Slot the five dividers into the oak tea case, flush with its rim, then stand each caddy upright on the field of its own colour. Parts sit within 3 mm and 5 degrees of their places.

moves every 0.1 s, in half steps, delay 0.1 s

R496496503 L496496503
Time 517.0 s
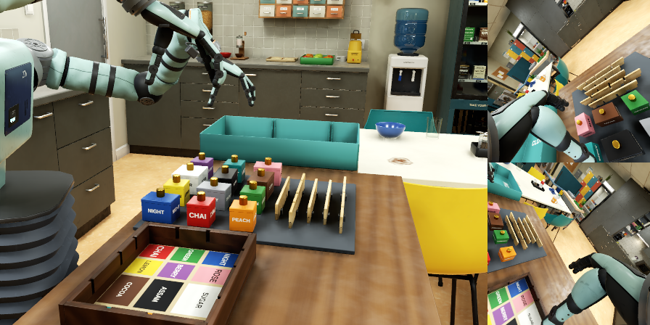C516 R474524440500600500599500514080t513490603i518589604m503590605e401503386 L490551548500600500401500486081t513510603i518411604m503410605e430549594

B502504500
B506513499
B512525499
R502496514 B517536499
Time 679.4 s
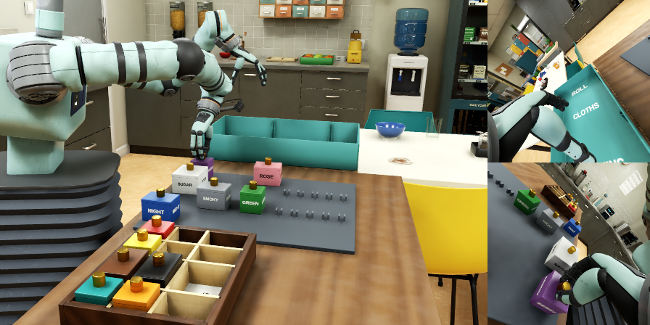C516 R470591575500600500454500411012t513526605i519550606m505550606e463524531 L501550637500600500401500488081t513510603i518411604m503410605e433554666

Rt498513496
hold
hold
Rt500512497
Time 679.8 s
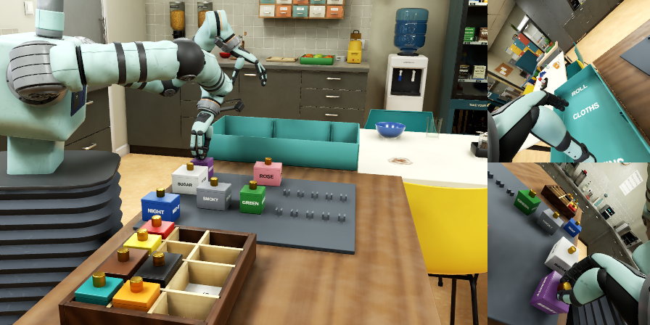C516 R470591575500600500454500411010t511527605i519549606m504550606e463524531 L501550637500600500401500488081t513510603i518411604m503410605e433554666

hold
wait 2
R498470496
R498442490e502466486
R496422469e507454464
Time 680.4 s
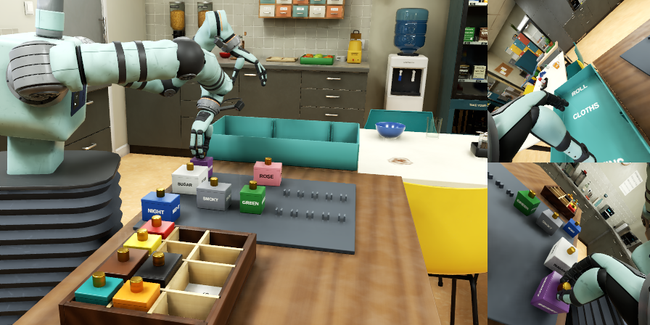C516 R470589575500600500454500411011t511526605i519549606m504550606e463522531 L501550637500600500401500488081t513510603i518411604m503410605e433555666

R497414442e509440443
R498424415e508442419
R496442396
R499460384
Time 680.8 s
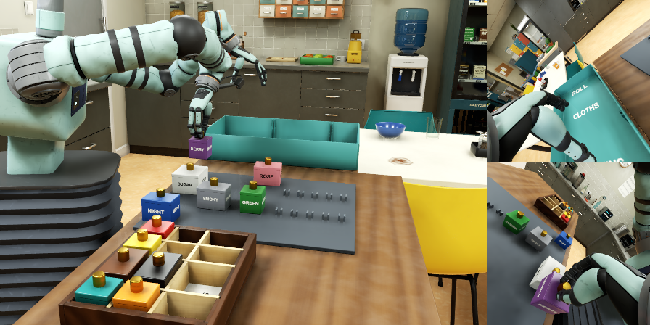C516 R470572564500600500454501411011t511526605i519549606m504550606e465510517 L501550637500600500401500488081t513510603i518411604m503410605e433554666

R499474379498498501500
R497484376
R497490371
R496494369
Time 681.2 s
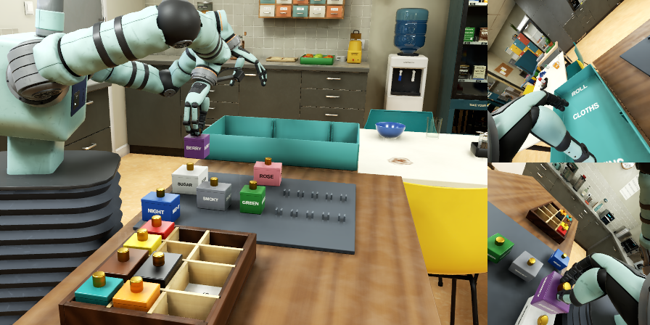C516 R470566538501600501455501411011t511526605i519549606m504550606e463503492 L501550637500600500401500488081t513510603i518411604m503410605e432555667

R496496369
R497498367
R498498368498498501500
R496498369
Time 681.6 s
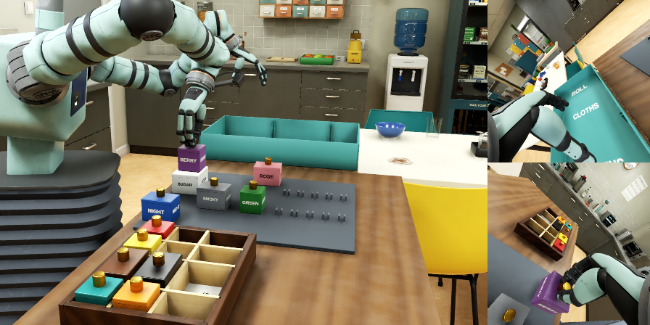C516 R470566509500600501454501411011t511526605i519549606m504550606e453498468 L501550637500600500401500488081t513510603i518411604m503410605e432555667

R497496371
R498498373
R497500376
R496502378
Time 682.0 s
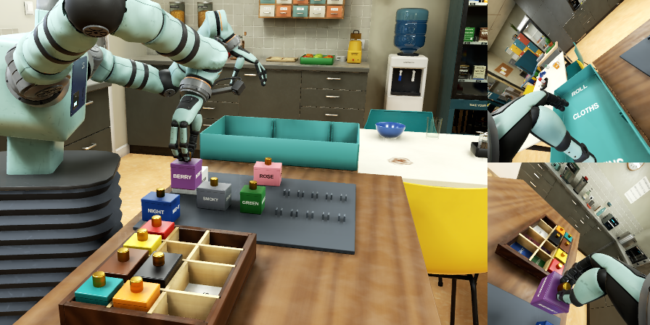C516 R470566481500600501455501411011t511526605i519549606m504550606e436497450 L501550637500600500401500488081t513510603i518411604m503410605e433555666

R496506383497498499500
R498510393
R497514404
R498516424
